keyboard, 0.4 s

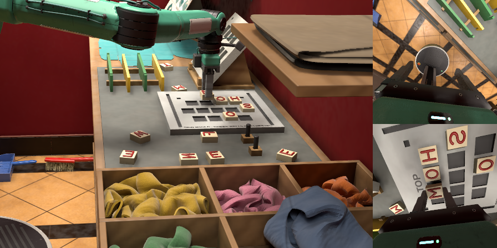R 85 571 1736, 0 100 0, 16 0 -99, 41. L -417 352 1940, 0 100 0, 64 0 -77, 110. Base. Camera 636, 1 37 93, 100 -4 0

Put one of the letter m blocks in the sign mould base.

R> a1 f15 e1 x10
